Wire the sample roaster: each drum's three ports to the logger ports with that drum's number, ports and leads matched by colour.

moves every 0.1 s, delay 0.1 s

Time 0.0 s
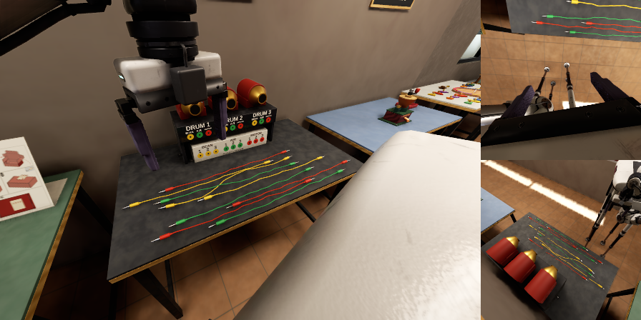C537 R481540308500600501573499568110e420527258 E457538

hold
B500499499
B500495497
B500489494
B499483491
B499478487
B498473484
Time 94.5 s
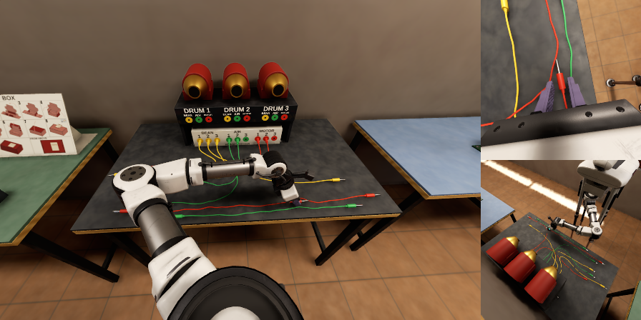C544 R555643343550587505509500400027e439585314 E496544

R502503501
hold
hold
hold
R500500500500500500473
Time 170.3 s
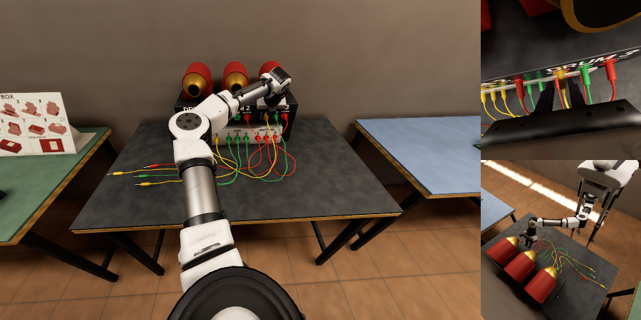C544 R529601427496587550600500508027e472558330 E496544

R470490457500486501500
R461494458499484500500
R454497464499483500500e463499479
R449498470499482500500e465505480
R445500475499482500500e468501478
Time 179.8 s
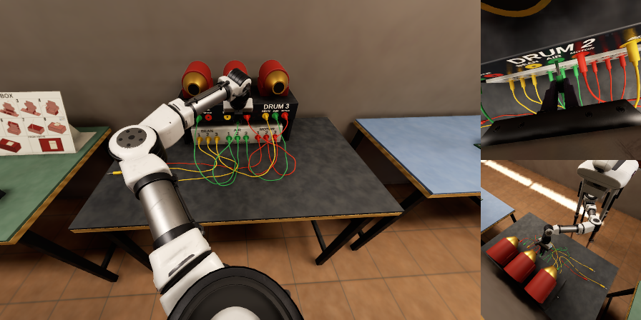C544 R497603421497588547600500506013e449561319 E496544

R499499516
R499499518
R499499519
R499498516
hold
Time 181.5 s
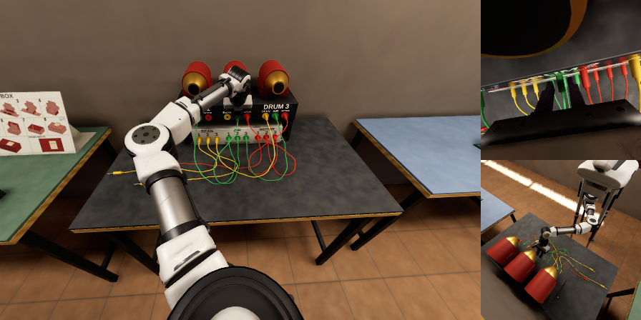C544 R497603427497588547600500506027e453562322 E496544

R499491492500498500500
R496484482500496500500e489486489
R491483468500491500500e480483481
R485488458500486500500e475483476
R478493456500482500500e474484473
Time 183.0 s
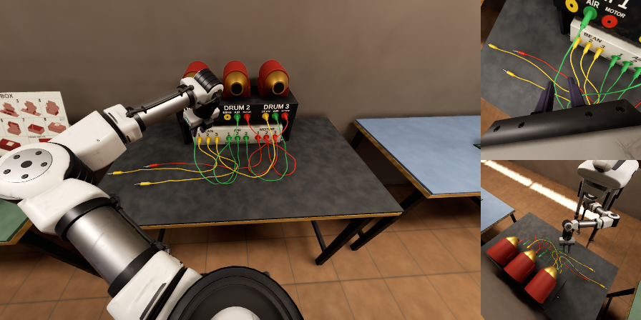C544 R457596386465588534569500572027e427553292 E496544

R458513478500481501500e489503481
R459517478500481500500e489506482
R461521478500481500500e490508484
R462526478500481501500e491510486
R464530479500481501500e493506488
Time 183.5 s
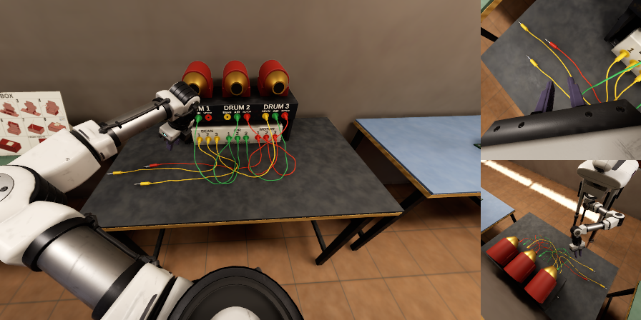C544 R435603374456587520541499591027e421555281 E496544

R465532480500481501500e494505489
R466532481500481500500e494509491
R469533483499481500500e494515494
R471533485499482501500e495517497
R478529490500486501500e497514500
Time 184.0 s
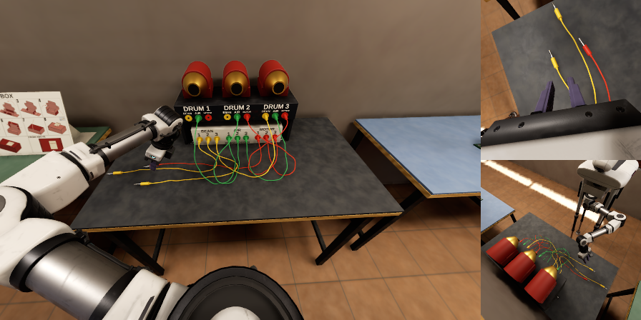C544 R417619364451587504508500600027e417560276 E496544

R484523494500490500500e498512501
R491513498500494500500
R497506499500497500500
hold
R500500500
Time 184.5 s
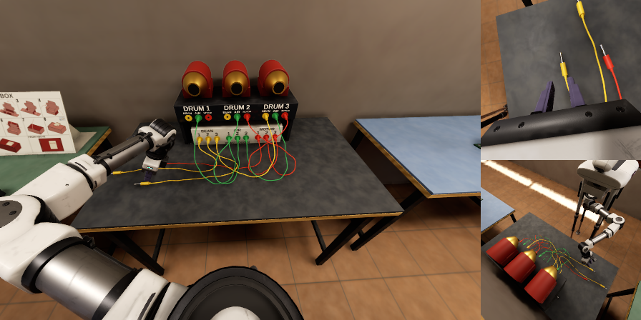C544 R410630360450587495491500600027e416565277 E496544

hold
hold
R495505501
R490511503
R487517503500499500500
R487518503
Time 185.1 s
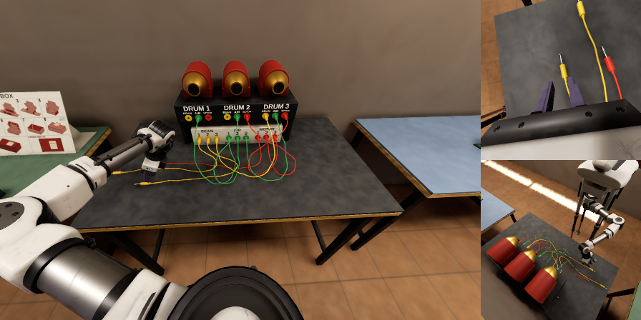C544 R408632361451587495491500600027e416567277 E496544

R488518502
R490515501
R492513500
R494511499
R496507500
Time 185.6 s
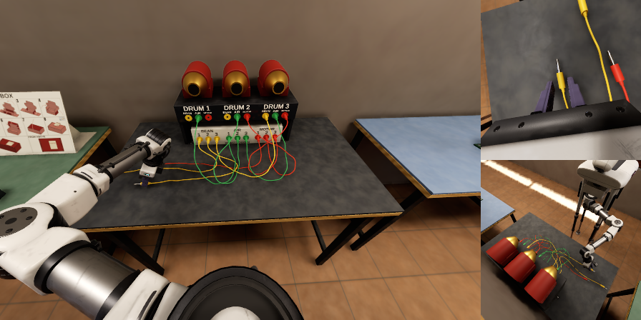C544 R402640362451587495490500599027e416572277 E496544

R497503500e500499500
R499501500e501496502
Re500499500
hold
hold
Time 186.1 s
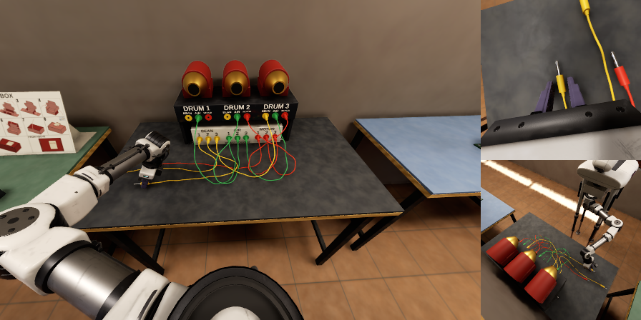C544 R401642362450587495490500599027e416572277 E496544

R500500500500500500473
hold
hold
hold
hold
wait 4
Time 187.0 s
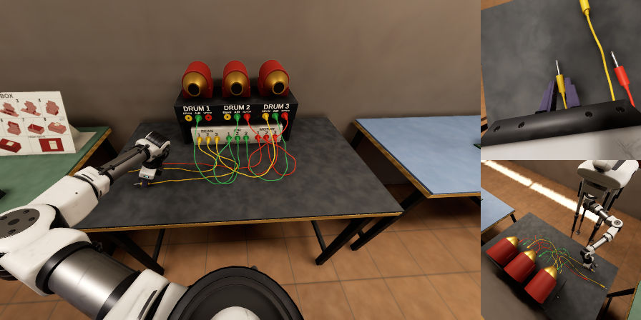C544 R401642362450587495490500599013e416573277 E496544

hold
R500498500
R504488501500502500500
R509476501500504500500
R512462502500509500500e501476494
R513455502500514500500e500472487
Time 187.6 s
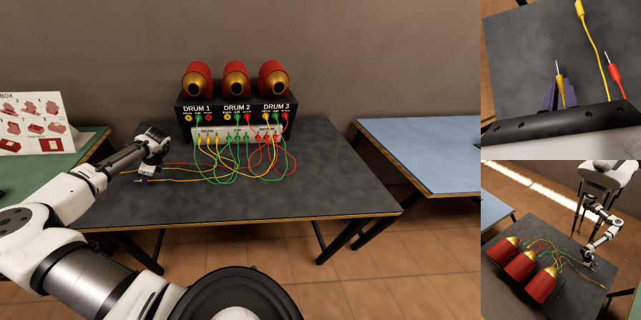C544 R403636362450587497494500600013e415570277 E496544

R519455501500518500500e500473484
R526462498500520500500e500478484
R536470496500520500500e500481484
R542476494500520500500e500484485
R547481492500520499500e501488489
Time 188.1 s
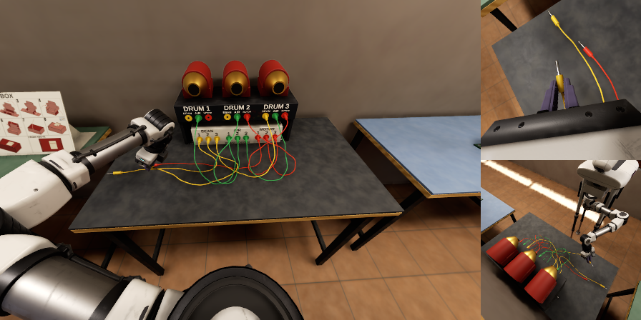C544 R417616362451586514527500596013e416558269 E496544

R551484492499520499500e501490492
R553486492499519499500e502492497
R553487494500519500500e503492501
R552487499500520500500e504492506
R551487504500520499500e505494512
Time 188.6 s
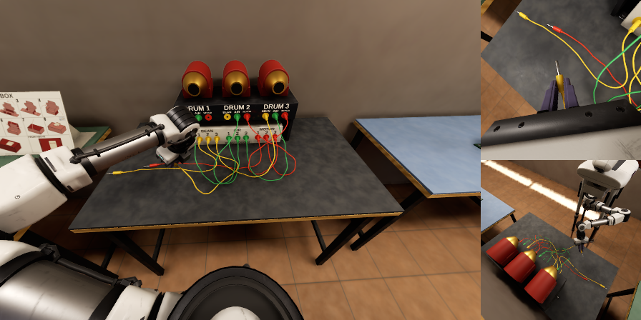C544 R443607358459586530559500581013e417552266 E496544

R548486514500520499500e507496520
R545486524500520499500e509498527
R540488535500520500500e512500534
R535490543500520500500e513503536
R531493548500520499500e514506536
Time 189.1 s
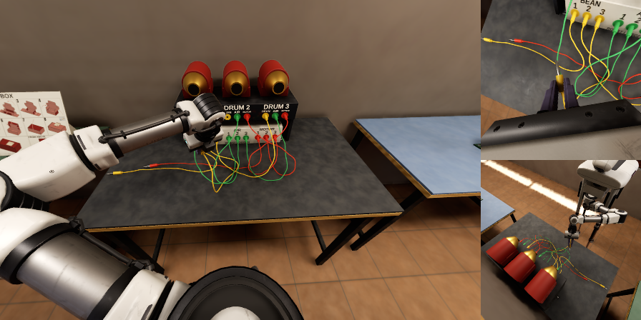C544 R467601370472587542584501554013e421550277 E496544

R529496550500520499500e515509536
R527500551501520500500e516511535
R526503551501520500500e518512535
R523506550501519500500e517515532
R519509546501517499500e517517530
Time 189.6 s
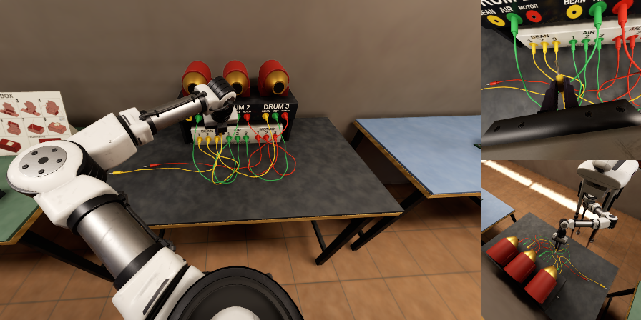C544 R481599396489587548598501521013e429554296 E496544

R512509538501511499500e515515524
R506506530501506500500e514510519
R502502522501503500500e511506514
R500501515500501500500e508502509
R499500510
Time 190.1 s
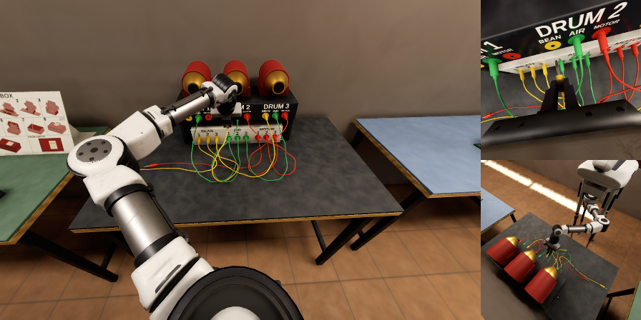C544 R486602412497587550600500506013e437560308 E496544

R499500506
R499500504
R499500502
hold
hold
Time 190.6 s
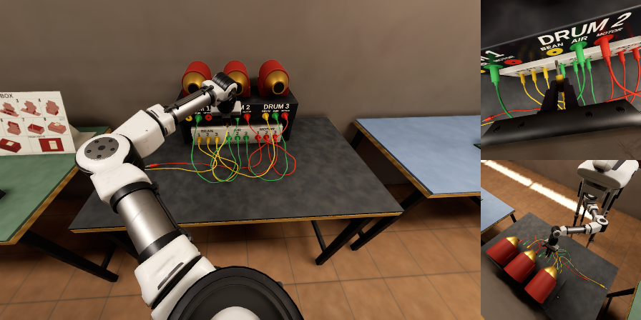C544 R486602415497587550600500507013e439561310 E496544

R499500505498500500500
R499500510497500500500
R499500511497500500500
R499500510
R500499510
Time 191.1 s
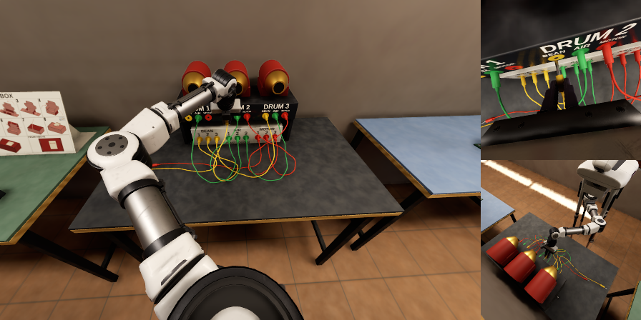C544 R485603418497588547600500507013e441561313 E496544

R499500512
R499500515
R499500516
R499499518
R498499519e512499508
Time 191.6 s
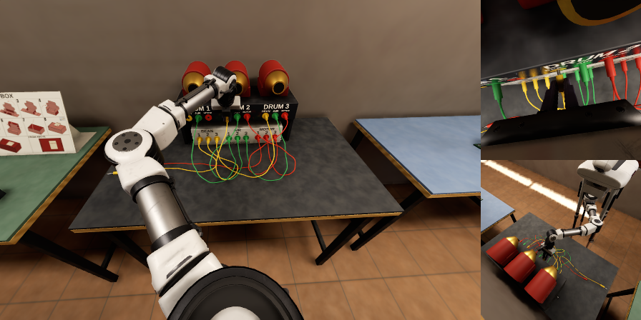C544 R485603424497589545600500506013e446563318 E496544

R498499518
hold
R499499505
R499499500
R499499499
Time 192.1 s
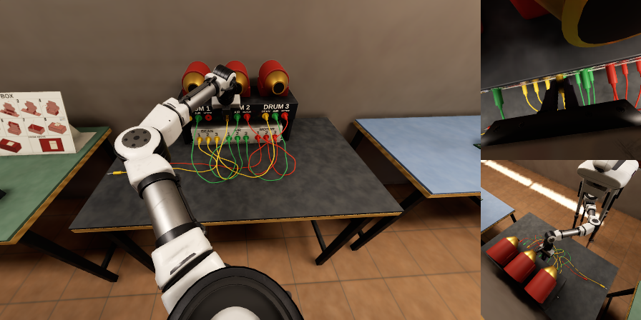C544 R485603427497589545600500506013e449562320 E496544

hold
hold
R499499499501500500514
hold
hold
R500499499
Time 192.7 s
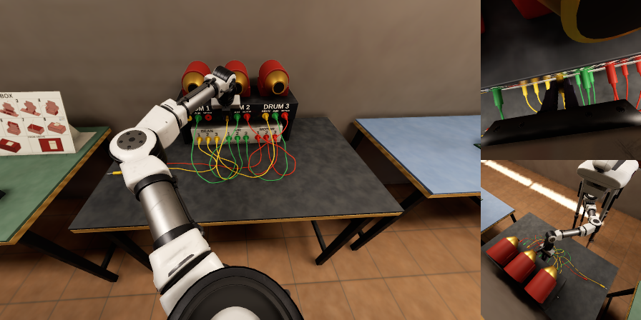C544 R485603427497588547600500506015e448562318 E496544

R501498499
R499492492500498500500
R495484481500495500500
R487483468500490500500e480483478
R479487458500485500500e474482471
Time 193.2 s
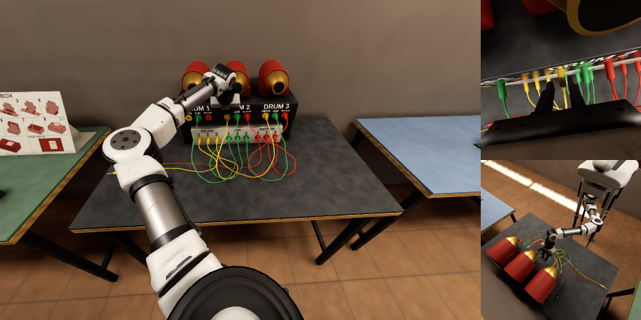C544 R484599423495588547600500510027e445560316 E496544

R470492457500482500500e473484468
R464495461500481500500e476488470
R458498469500480500500e480491473
R453500475499480501500e484493476
R448501481499480501500e487494479
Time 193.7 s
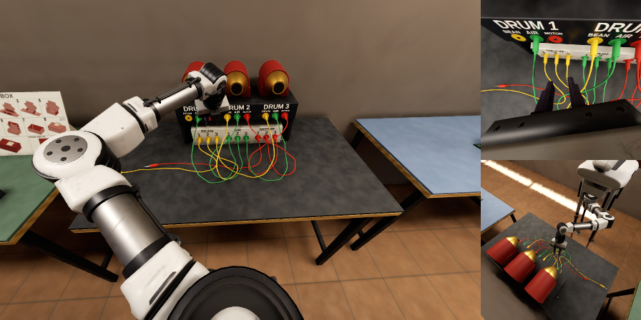C544 R469595403481588544592500539027e433553300 E496544

R446503485500481500500e488497481
R445506486500480500500
R446510486500480501500
R447513486500480501500e490505486
R447516486500481501500e491505487
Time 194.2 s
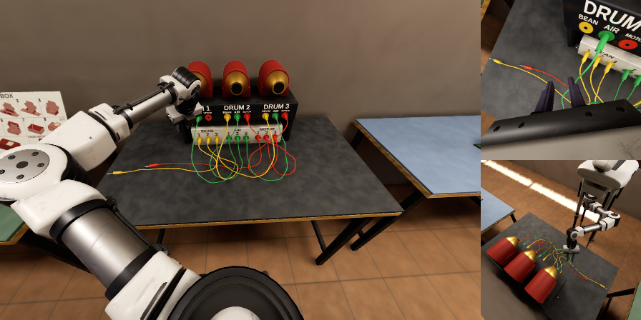C544 R441597395467588535572500569027e426552291 E496544

R448518486500481500500e492506489
R449519487500480500500e493509491
R450520487500480501500e494510494
R450521486500481501500e495510496
R450521486500481501500e496511498
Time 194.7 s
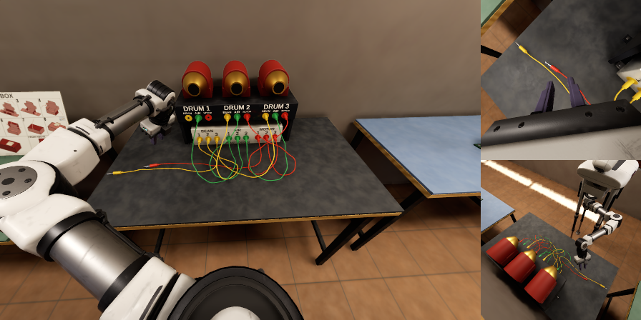C544 R414607387456587521544500590027e422556286 E496544

R450522486500480501500e497513500
R451523486500480501500e498514503
R452523487500481501500e499516505
R456524488500481501500e501517507
R460525489500482501500e503516510
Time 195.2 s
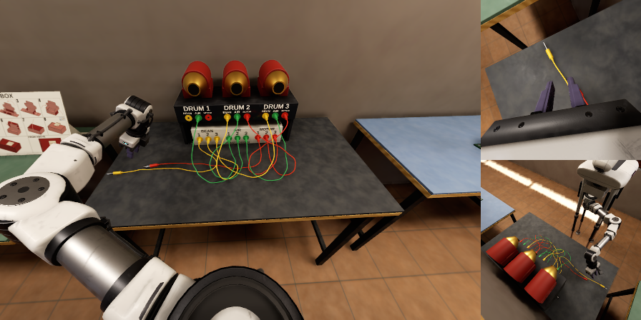C544 R388618380451587505510500599027e421563286 E496544

R469524491500485501500
R479520494500489501500
R489513498500494501500
R495506500
R499502500501499500500
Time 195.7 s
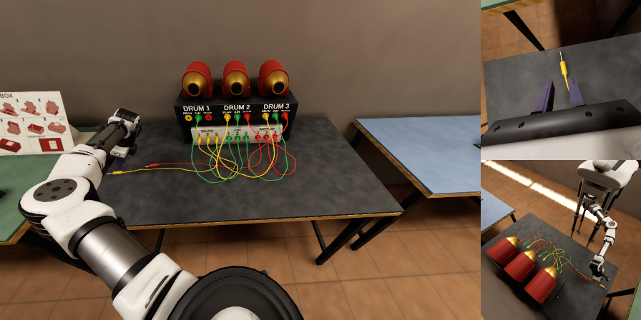C544 R374629375450587493486500599027e422571291 E496544

hold
R500500500500500500500
hold
hold
R495505501
